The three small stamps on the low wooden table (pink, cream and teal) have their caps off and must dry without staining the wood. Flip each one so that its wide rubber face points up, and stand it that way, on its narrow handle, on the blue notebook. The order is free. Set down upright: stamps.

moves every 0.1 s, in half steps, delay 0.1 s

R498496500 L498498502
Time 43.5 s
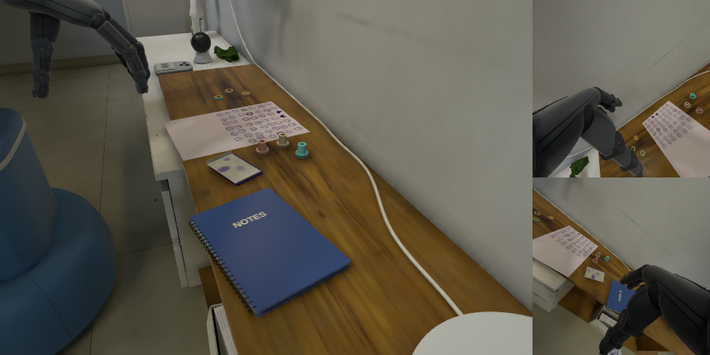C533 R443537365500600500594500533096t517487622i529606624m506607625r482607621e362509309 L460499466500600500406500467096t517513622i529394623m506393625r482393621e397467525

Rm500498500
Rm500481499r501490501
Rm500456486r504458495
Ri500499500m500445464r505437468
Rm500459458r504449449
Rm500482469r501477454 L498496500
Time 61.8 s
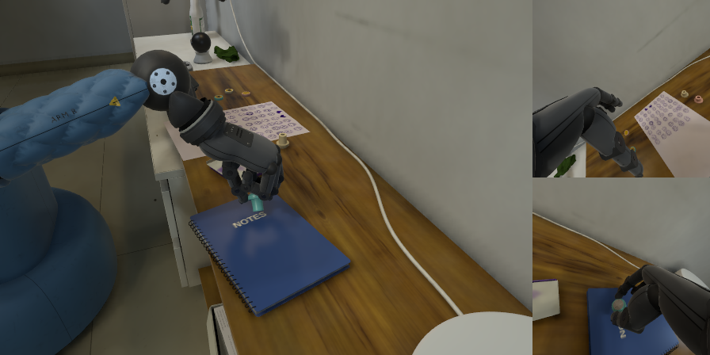C533 R494583366501599515600500492011t516527623i525564625m506545564r487542557e398547330 L460525466500600500406500467096t517513622i529394623m506393625r482393621e405515519

R498498494538500505500t502503499i500496499m500500501r500500501
R498496494538500505500t502503500m500500502r500500502
R500498494536500505500m500499503r500499503
R500500494536500505500m500499503
R498498496538502505500
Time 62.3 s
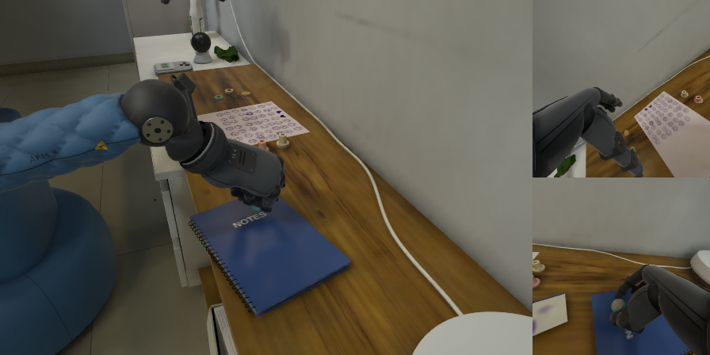C533 R495583365497588548600507493012t517526624i525565625m506544567r487542559e396546327 L460525466500600500406500467096t517513622i529394623m506393625r482393621e405515519

R498498496538502507500
R498504498534502504500
R498510500526502504500
R498512500516500503500
R500508500
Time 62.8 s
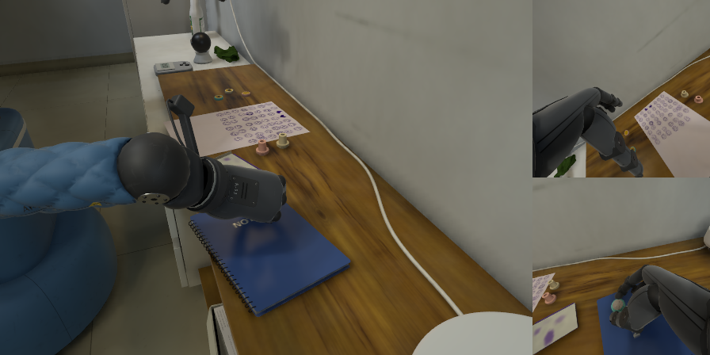C533 R494584365494570572599514495012t517526624i525565625m506544568r487541560e396547329 L460525466500600500406500467096t517513622i529394623m506393625r482393621e405515519

R498504500
hold
Rt499505499m500500501r500500501
Rt499506499
Ri499495499m500500499
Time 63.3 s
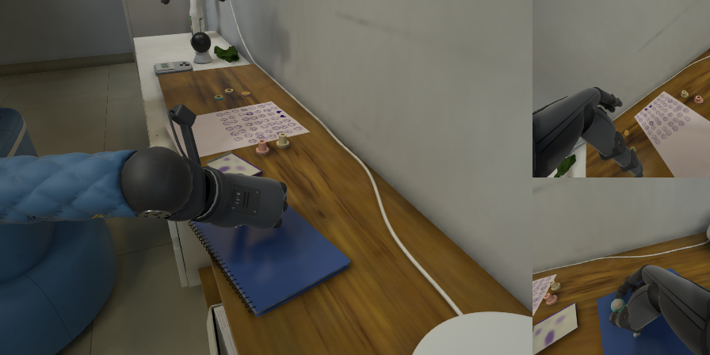C533 R495585365494569573599514495012t517526624i525565625m506544569r487541560e396547329 L460525466500600500406500467096t517513622i529394623m506393625r482393621e405515519

Rt500503499i500497499m500500499r500500499
Rt501500500i500499500r500500499
Rt501499500i500501500
Rt500498500i500502500
Rt500497500i500502500
Rt500497500i500503500
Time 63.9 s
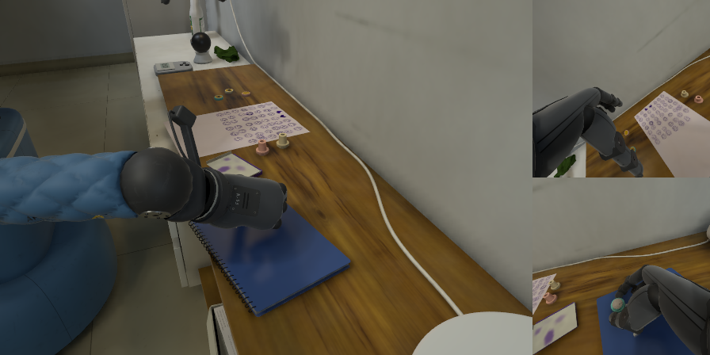C533 R494586365494569572599514495015t518524624i525567625m506544568r487541560e396547329 L460525466500600500406500467096t517513622i529394623m506393625r482393621e405515519

Rt500494500i501507500m500500503r500499503
Rt499495500m500500505r500499505
Rt499497500m500500505r500499505
Ri500502500m500500504r500500504
hold
